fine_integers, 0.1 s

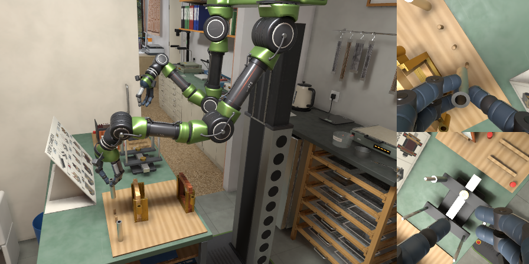R 431 -331 1184, 25 0 -97, -74 -64 -19, 26, tips 0 -22 145, 12 21 146, -12 21 147. L 657 132 1038, -4 2 -100, 77 -63 -4, 7, tips 0 13 145, 12 -10 147, -12 -11 147. Base. Camera 723 1063 1605, -37 -85 -38, -92 39 4
43123,-33092,118431,-27317,12715,-3526,2554,0,-2182,14515,1152,2104,14644,-1151,2059,14667,65680,13206,103754,-28079,-13275,384,683,0,1314,14539,1151,-1030,14682,-1152,-1128,14675,0,0,0

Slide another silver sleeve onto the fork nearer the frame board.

43139,-33132,118424,-27319,12713,-3533,2560,0,-2098,14506,1152,2125,14637,-1152,2051,14673,64735,5402,106990,-29645,-8655,579,0,0,465,14190,1151,-330,14382,-1151,-378,14425,-3,-3,1
